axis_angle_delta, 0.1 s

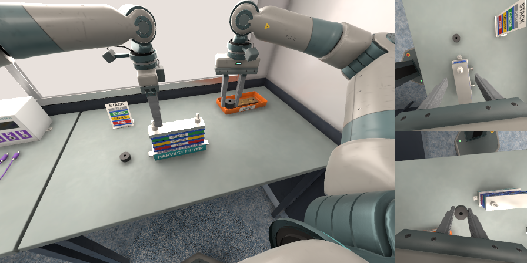R 518 -365 202, 0 0 -100, 41 91 0, 38. L 573 -103 197, 0 0 -100, 98 -19 0, 84. Base. Head -26 43. Camera 128 -40 519, 65 -32 -69, -44 -90 0

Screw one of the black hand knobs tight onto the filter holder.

right position: 1.4 6.1 1.8; rotation: -0.01 0.01 1.00 34.5; gripper: 2.9
left position: 1.7 8.2 -0.3; rotation: 0.72 0.69 -0.06 0.4
base: 0.0 0.0 0.0
